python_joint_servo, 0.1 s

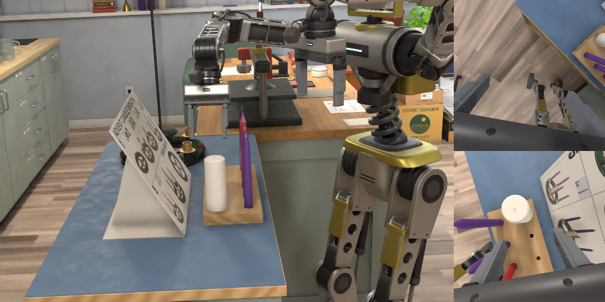R joints 102 19 -102 75 -76 65 -2, 552 -16 1062, 18 29 -94, 84 -55 0, 68. L joints -35 137 42 86 127 -90 26, 458 306 1203, 0 0 -100, 0 -100 0, 110. Torso joints 470. Base. Camera 1261 1358 1507, -46 -83 -30, -87 49 -4
right.servo_j([1.775, 0.328, -1.776, 1.316, -1.331, 1.141, -0.039])
right.gripper.move(0.068)
left.servo_j([-0.608, 2.385, 0.736, 1.496, 2.211, -1.570, 0.451])
left.gripper.move(0.110)
torso.move(0.470)
base.move(0.000, 0.000, 0.000)

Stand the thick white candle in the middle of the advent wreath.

right.servo_j([1.758, 0.150, -1.778, 1.094, -1.275, 1.180, -0.159])
left.servo_j([-0.607, 2.387, 0.737, 1.493, 2.214, -1.573, 0.450])
torso.move(0.469)
